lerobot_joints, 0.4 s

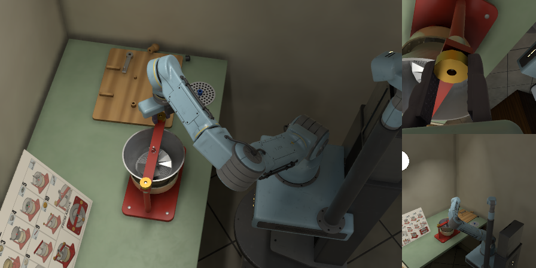R joints -59 57 -104 104 17 115 143, 493 43 192, 0 1 -100, -79 -61 0, 30. Torso joints 401. Base. Camera 324 932 1473, 4 -55 -84, -99 -13 4
{"j1.pos": -59.2, "j2.pos": 57.2, "j3.pos": -104.1, "j4.pos": 104.2, "j5.pos": 16.5, "j6.pos": 115.4, "j7.pos": 143.4, "grip.pos": 42, "t1.pos": 401.0, "forward.pos": 0.0, "left.pos": 0.0, "turn_left.pos": 0.0}

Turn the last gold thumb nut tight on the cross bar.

{"j1.pos": -56.3, "j2.pos": 68.4, "j3.pos": -114.2, "j4.pos": 104.2, "j5.pos": 11.4, "j6.pos": 134.6, "j7.pos": 158.2, "grip.pos": 0, "t1.pos": 400.8, "forward.pos": 0.0, "left.pos": 0.0, "turn_left.pos": 0.0}
